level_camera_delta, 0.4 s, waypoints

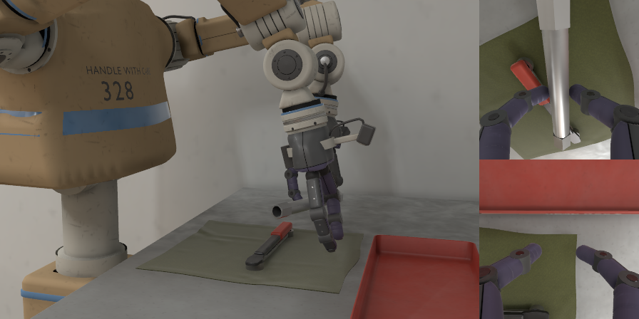R 126 214 752, 24 97 -8, -33 0 -94, 36, tips 0 -27 146, 0 26 147. L 120 214 963, -12 99 -13, 73 0 -69, 19, tips 0 19 146, 0 -18 146. Base. Camera 286, 0 15 99, 100 0 0

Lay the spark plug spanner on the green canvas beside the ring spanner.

R500500500500500500501t500500500i500500500 L480510440500458501486t500489496i500518493 B501500500
